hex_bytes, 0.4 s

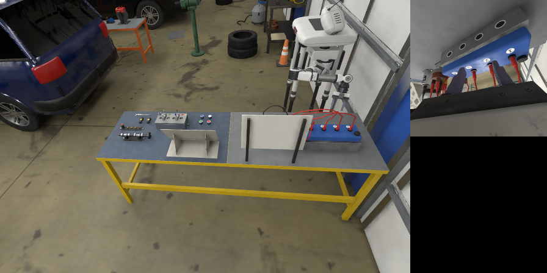R 902 1126 1374, -27 82 -50, 89 1 -46, 60. Base. Camera 1356, -7 69 72, 100 10 0

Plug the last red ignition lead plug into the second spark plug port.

8307D377980187080873D800800800
